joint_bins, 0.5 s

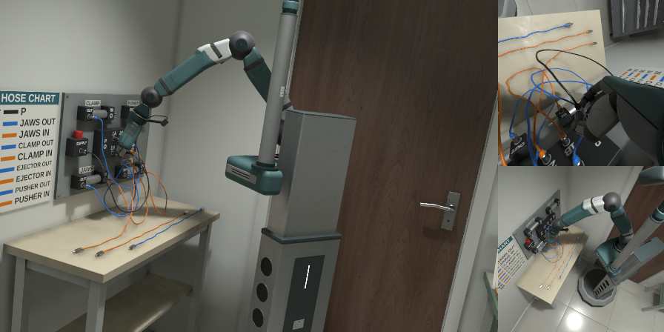R joints -57 31 102 20 -91, 403 468 263, 70 -3 -72, -53 65 -55, 0, tips 17 34 106, 19 57 108, 6 37 73. Torso joints 746. Base. Camera -1303 1143 602, 80 -58 -18, -56 -81 15

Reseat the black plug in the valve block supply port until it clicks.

124 115 152 117 134 0 128 128 128 128 128 128 128 128 128 128 128 128 128
